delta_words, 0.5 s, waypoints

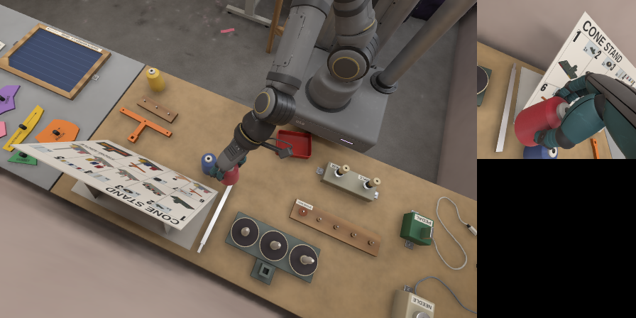R 6 576 189, 0 100 0, -84 0 -55, 43, tips 13 11 104, 18 66 105, 4 66 105. Base. Camera 761, 5 93 36, 100 -5 0

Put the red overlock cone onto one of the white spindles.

R right 102 up 1 near 101 ccw 22 close 15t501517497i499491499m500494499 B500500500
